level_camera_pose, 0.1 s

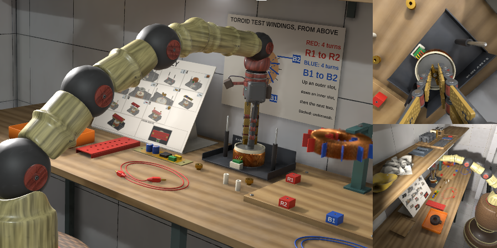R 220 500 1781, 0 100 0, -6 0 100, 14. Base. Camera 585, 1 25 97, 100 -6 0
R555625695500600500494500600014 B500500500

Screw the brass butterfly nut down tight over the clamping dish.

R555625695500600500542500591008
